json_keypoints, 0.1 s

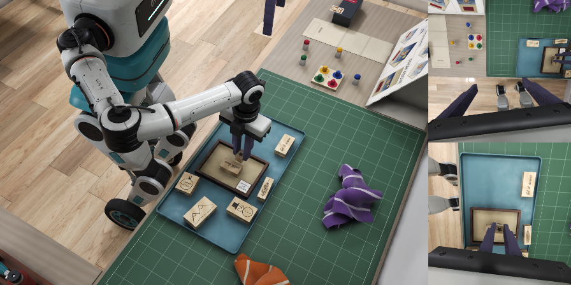R 495 -229 897, 0 0 -100, 96 -27 0, 22. L 470 102 1119, 0 0 -100, 0 -100 0, 128. Camera 667 -908 1865, -21 56 -80, 94 35 0
{"right": {"points": [494.7, -228.3, 1017.0, 474.4, -223.0, 897.0, 514.9, -234.3, 897.0]}, "left": {"points": [469.9, 101.7, 1239.4, 470.0, 27.7, 1119.4, 469.8, 175.7, 1119.4]}}

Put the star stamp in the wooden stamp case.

{"right": {"points": [498.6, -221.5, 1011.0, 482.8, -218.9, 891.0, 514.3, -224.8, 891.0]}, "left": {"points": [469.9, 101.4, 1239.3, 470.0, 27.4, 1119.4, 469.8, 175.4, 1119.3]}}
